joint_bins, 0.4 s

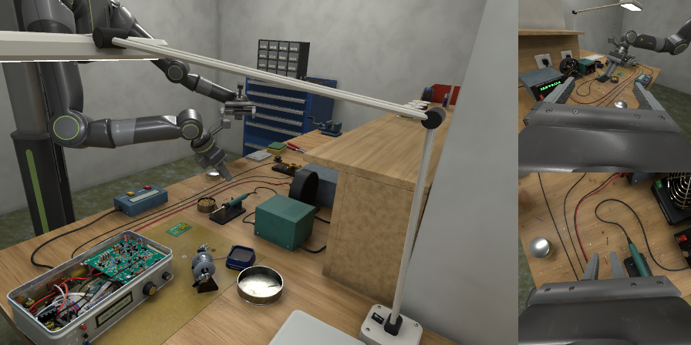R joints 7 21 91 -144 67 -27, 543 -306 85, 50 26 -83, 45 -89 -1, 20. L joints 48 5 23 93 -91 67, 606 4 207, -13 -99 -7, -99 13 -4, 110. Torso joints 841. Camera 477 -1227 478, 17 91 -38, 99 -16 6

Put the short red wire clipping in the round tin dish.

128 120 102 127 106 111 47 128 128 128 128 128 128 255 128
